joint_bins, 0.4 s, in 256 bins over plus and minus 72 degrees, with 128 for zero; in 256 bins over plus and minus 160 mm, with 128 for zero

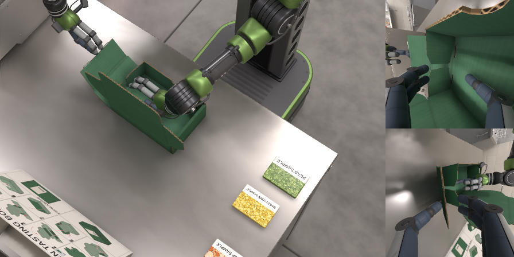R joints 17 20 83 12 -106 -102, 571 -237 128, 3 79 -62, 2 62 79, 29, tips 0 -24 145, 12 23 146, -12 23 146. L joints -13 23 62 20 -81 -82, 579 -55 48, -3 -86 -50, 3 50 -86, 68, tips 0 38 145, 12 -47 147, -12 -47 147. Torso joints 780. Base. Camera 1179 577 1752, -32 -24 -92, -58 81 -1

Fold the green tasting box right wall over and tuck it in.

128 128 128 128 128 128 60 128 128 128 128 128 128 128 128 128 128 128 129 128 127 128 194 128 135 127 128 128 128 128 128 128 128 128 128 128
